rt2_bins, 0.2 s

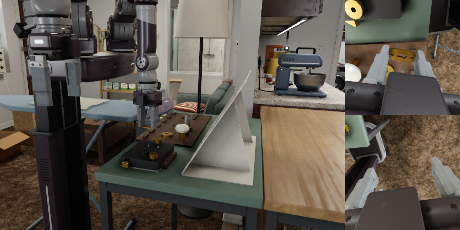R 189 -478 248, 1 1 -100, 0 -100 -1, 94. L 255 -69 72, 0 0 -100, -94 33 0, 45. Base. Camera 532 -983 352, -19 95 -25, 98 20 1

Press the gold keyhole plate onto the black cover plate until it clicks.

0 128 128 128 128 128 128 0 130 123 126 127 130 178 161 128 128 128
